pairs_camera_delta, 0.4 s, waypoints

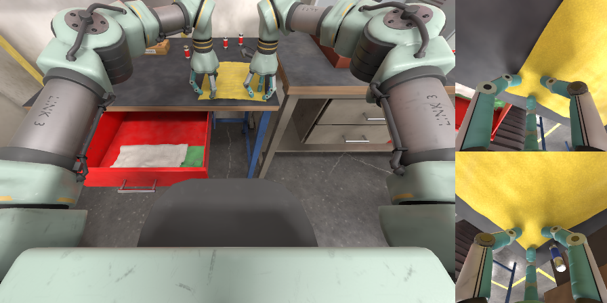R 119 -225 606, 0 57 82, 97 -21 15, 39, tips 0 -26 147, 24 14 147, -24 14 147. L -76 -234 612, -1 57 82, 50 -71 49, 37, tips 0 26 146, 24 -13 147, -23 -13 146. Base. Head 0 55. Camera 1185, 0 -57 -82

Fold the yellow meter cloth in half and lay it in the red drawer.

R: position x=-2 y=+3 z=+4 rotation rx=-0.2 ry=-0.1 rz=+0.0 grip=-17 thumb thumb_x=+0 thumb_y=+8 thumb_z=-3 index index_x=-10 index_y=-6 index_z=-4 middle middle_x=+9 middle_y=-5 middle_z=-4 | L: position x=+2 y=+2 z=+4 rotation rx=-0.2 ry=+0.0 rz=+0.0 grip=-20 thumb thumb_x=+0 thumb_y=-9 thumb_z=-2 index index_x=-12 index_y=+6 index_z=-4 middle middle_x=+11 middle_y=+7 middle_z=-4 | base forward=+0 left=+0 turn_left=+0.0
